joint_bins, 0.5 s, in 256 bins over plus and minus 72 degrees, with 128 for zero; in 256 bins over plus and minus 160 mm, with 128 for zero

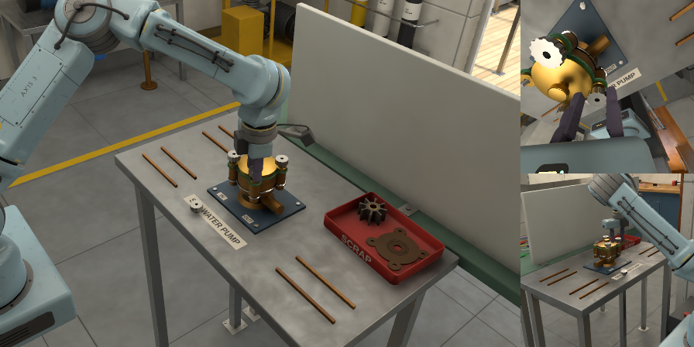R joints -19 49 -73 93 22 89 115, 542 -205 117, 0 0 -100, -41 -91 0, 34. Torso joints 479. Base. Camera 31 -811 717, 52 61 -60, 78 -63 4

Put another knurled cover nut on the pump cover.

140 116 155 123 114 114 67 118 128 128 128 128
